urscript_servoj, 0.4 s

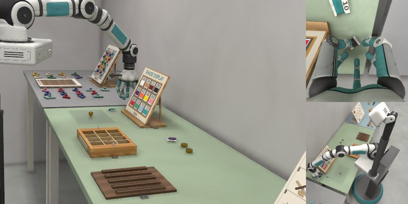R joints -51 77 49 0 54 -8, 506 545 925, 0 0 -100, 53 85 -1, 52, tips 0 -34 146, 32 -10 146, 20 28 147, -20 28 147, -32 -10 146. Torso joints 878. Base. Camera 557 -1706 1394, 4 98 -21, 100 -3 6
servoj([-0.8836, 1.3449, 0.8582, 0.0012, 0.9409, -0.1315])
rq_move(171)
set_thumb([0.000, -0.034, 0.146])
set_index([0.032, -0.010, 0.146])
set_middle([0.020, 0.028, 0.147])
set_ring([-0.020, 0.028, 0.147])
set_little([-0.032, -0.010, 0.146])
set_torso([0.878])
set_base([0.000, 0.000, 0.0000])

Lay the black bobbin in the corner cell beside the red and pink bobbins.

servoj([-0.8749, 1.4028, 0.7740, 0.0017, 0.9572, -0.1494])
set_ring([-0.020, 0.027, 0.147])
